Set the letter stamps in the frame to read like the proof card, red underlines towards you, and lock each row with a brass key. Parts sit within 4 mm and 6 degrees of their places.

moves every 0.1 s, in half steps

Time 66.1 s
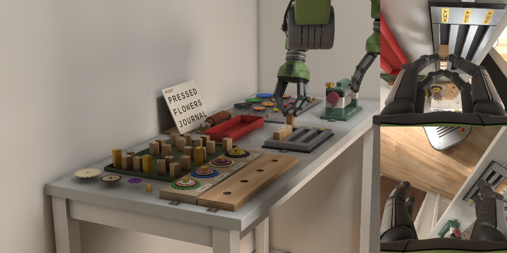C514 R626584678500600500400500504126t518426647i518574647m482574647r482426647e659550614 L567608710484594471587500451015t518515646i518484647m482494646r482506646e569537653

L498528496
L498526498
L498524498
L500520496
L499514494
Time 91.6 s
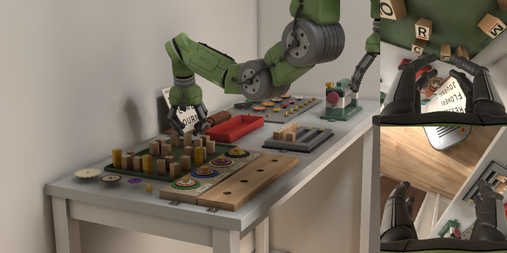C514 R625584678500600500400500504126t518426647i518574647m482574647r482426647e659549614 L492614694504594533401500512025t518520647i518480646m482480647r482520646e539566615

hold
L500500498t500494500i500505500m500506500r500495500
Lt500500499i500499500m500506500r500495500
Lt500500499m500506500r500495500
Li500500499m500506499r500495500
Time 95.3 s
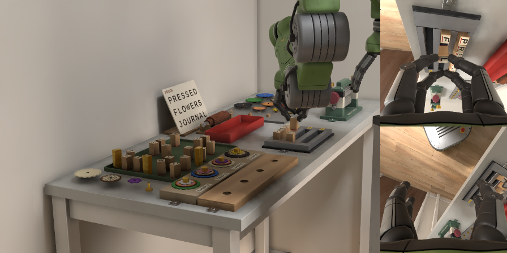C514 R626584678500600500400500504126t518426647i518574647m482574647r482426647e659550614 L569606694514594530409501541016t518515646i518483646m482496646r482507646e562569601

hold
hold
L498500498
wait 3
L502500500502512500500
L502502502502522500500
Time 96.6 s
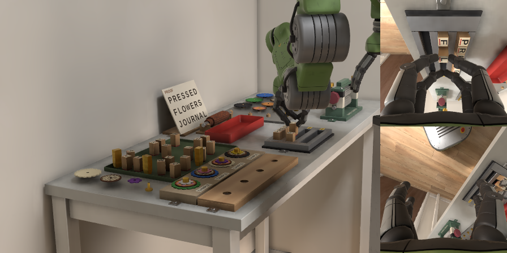C514 R626584678500600500400500504126t518426647i518574647m482574647r482426647e659550614 L569610695518594529414501551016t518515646i518483646m482496646r482507646e561570602

L500524496
L498518496
L499514494
L499508494
L498504496
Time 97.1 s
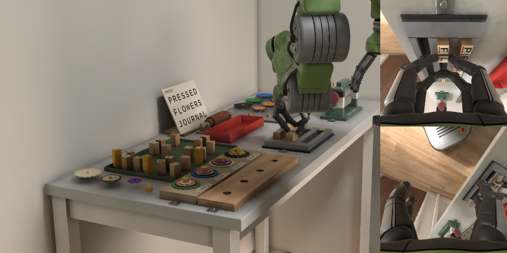C514 R626584678500600500400500504126t518426647i518574647m482574647r482426647e659550614 L569615694518594529414501551016t518515646i518483646m482496646r482507646e561572600

hold
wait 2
L500500498t500496498i500506498m500506497r500494497
L500502498t500501500i500501500m500501500r500499500
Li500499500m500499500r500501500
L500498498t500501500i500498500m500499500r500501500
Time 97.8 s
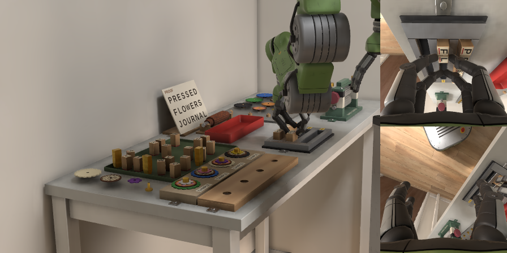C514 R626584678500600500400500504126t518426647i518574647m482574647r482426647e659550614 L569616694518594529414501551018t518516646i518482646m482494646r482508646e561572600

L500494498t500502500i500498500m500498500r500502500
L500488498t500503500i500497500m500497500r500503500
L498482498t500506500i500494500m500489500r500511500
L496478498t500504500i500496500m500487500
L487470494500498500500t500501500i500499500r500508500
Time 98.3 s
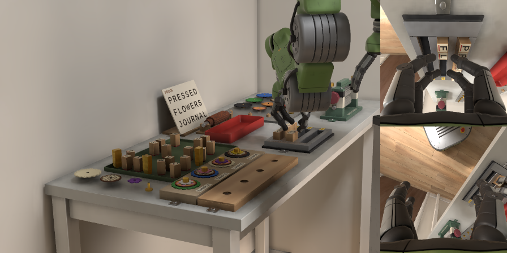C514 R626584678500600500400500504126t518426647i518574647m482574647r482426647e659550614 L568613694518594529414501551029t518522646i518477646m482485646r482517646e561571601

L471462493500496500500i500502500m500494500r500504500
L443468488500492500500
L418482481500490500500
L394494474500488502500
L379498468500484502500
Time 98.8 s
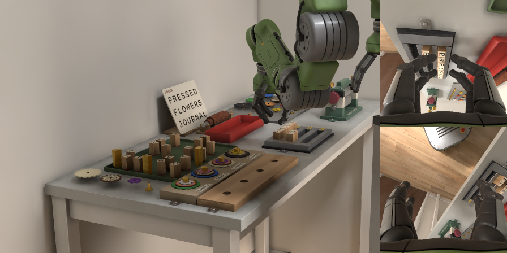C514 R626584678500600500400500504126t518426647i518574647m482574647r482426647e659550614 L551607690515594530410500544027t518521646i518479646m482479646r482520646e559569599

L374500462500484500500
L374502456500484500500
L379506452500484502500
L387510451500484504500
L410512458500488502500
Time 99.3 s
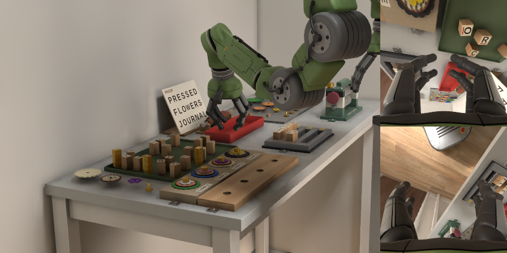C514 R625584678500600500400500504126t518426647i518574647m482574647r482426647e659550614 L519608679511594532405501531027t518521646i518479646m482479646r482521646e555569599

L433512468500490502500
L460508479
L481504490
L496502496
L500500498
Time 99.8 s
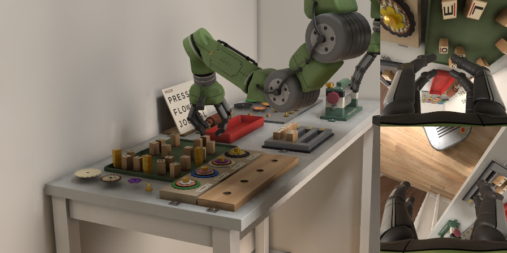C514 R625584678500600500400500504126t518426647i518574647m482574647r482426647e659550614 L508610675509594533404500527027t518521646i518479646m482479646r482521646e553570599

hold
L502498498500498500500
hold
L500498498500500500500
hold
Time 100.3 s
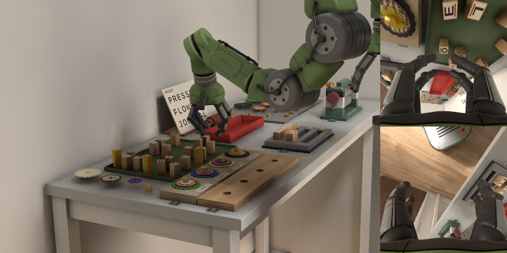C514 R625584678500600500400500504126t518426647i518574647m482574647r482426647e659550614 L508610675509594533404500526027t518521646i518479646m482479646r482521646e553570599

hold
L500510498
L500522498
L500526498
L500524498t500498500i500502500m500502500r500498500
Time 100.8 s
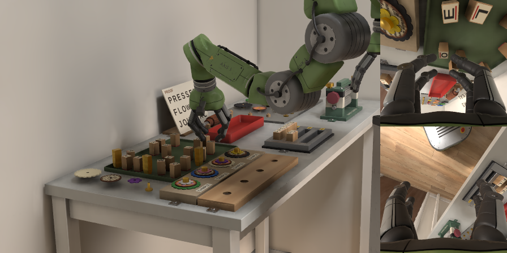C514 R625584678500600500400500504126t518426647i518574647m482574647r482426647e659550614 L508614675509594532404500527026t518521646i518479646m482479646r482521646e553571599

L500514498t500496500i500504500m500504500r500496500
L502506498t500496500i500504500m500504500
Lt500496500i500504500m500504500r500496500
Lt500496500i500504500m500504500r500496500
Lt500501500i500499500m500504500r500496500
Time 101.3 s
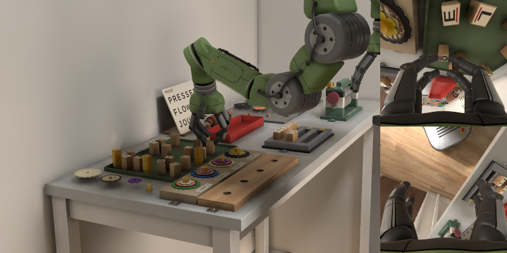C514 R625584678500600500400500504126t518426647i518574647m482574647r482426647e659550614 L508616675509594533404500527018t518516647i518482647m482484646r482516646e553571598

Lt500501500i500499500m500504500r500496500
Lm500504500r500496500
Lm500504500r500496500
Lm500504500r500496500
Lm500505500r500496500
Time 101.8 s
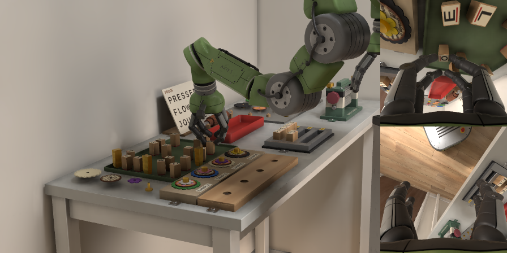C514 R625584678500600500400500504126t518426647i518574647m482574647r482426647e659550614 L508616675509594533404500527020t518517647i518482647m482491646r482509646e553571598

Lm500505500r500496500
Lm500504500r500495500
Lt500496499i500505498m500504498r500496498
Lt500498500i500502500m500503500r500498500
L500498498t500499500i500501500m500501500
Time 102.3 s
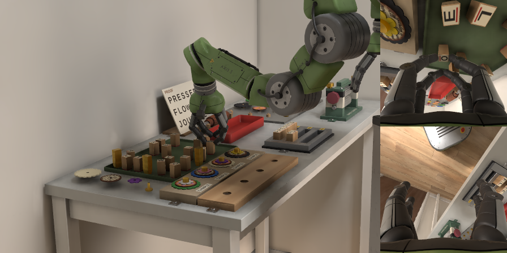C514 R625584678500600500400500504126t518426647i518574647m482574647r482426647e659550614 L508616675509594533404500527018t518516647i518482647m482493647r482507647e553571598

L500494498t500497499i500505499m500506498r500494498
L500486498t500493497i500511496m500511494r500488494
L502470498t500491496i500514494m500515492r500485492
L504454500i500512495m500514493r500486493
L511442505t500491497i500512496
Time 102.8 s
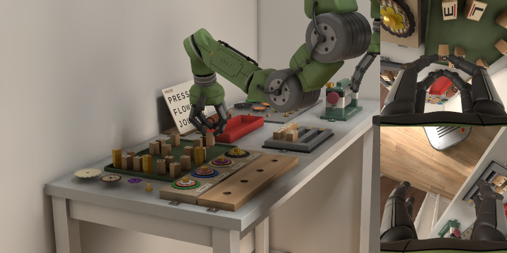C514 R625584678500600500400500504126t518426647i518574647m482574647r482426647e659550614 L509609675509594533404500526016t518515646i518484646m482495646r482506646e553570599

L525442513500502500500
L546456523500506500500e501492510
L564472535500508500500
L588486544500510500500
L603494550500512498500
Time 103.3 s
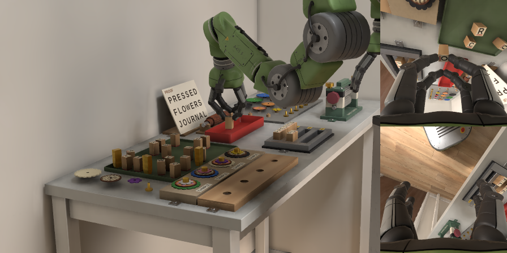C514 R625584678500600500400500504126t518426647i518574647m482574647r482426647e659550614 L525601683510594532405500532016t518515646i518484646m482495646r482506646e554567601

L611498549500514498500
L615500547500514498500
L618502543500512498500
L616506539500512500500
L611512535502512500500
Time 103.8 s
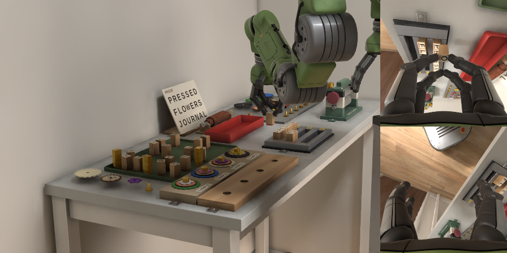C514 R625584678500600500400500504126t518426647i518574647m482574647r482426647e659550614 L555602695514594530410500543016t518515646i518484646m482495646r482506646e559567604

L602516528502512498500
L580518519500510498500
L559516513500508498500
L536510506
L516504502
